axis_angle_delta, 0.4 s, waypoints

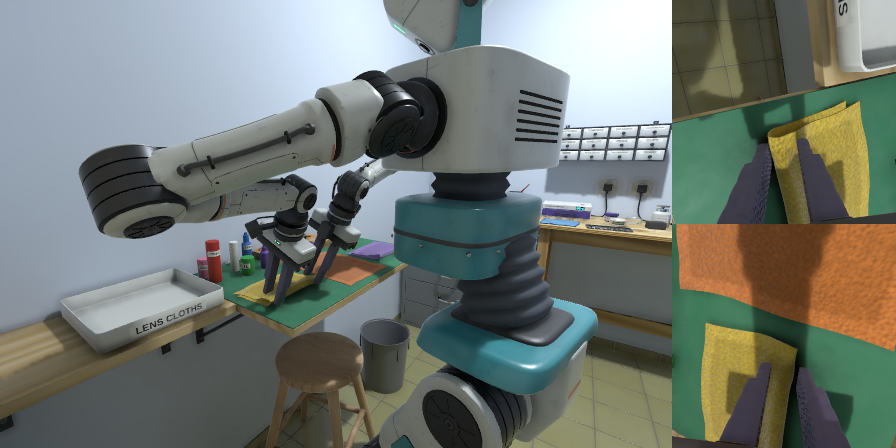R 386 127 29, 34 23 -91, -89 -23 -39, 28. L 350 261 28, 40 3 -92, 89 23 39, 28. Base. Camera -274 572 336, 77 -61 -21, -62 -78 -1

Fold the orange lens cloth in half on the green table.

right position: -1.1 -0.3 1.8; rotation: -0.24 0.97 0.00 8.7
left position: -1.1 -0.2 1.7; rotation: -0.23 0.97 0.00 9.3
base: 0.0 0.0 0.0
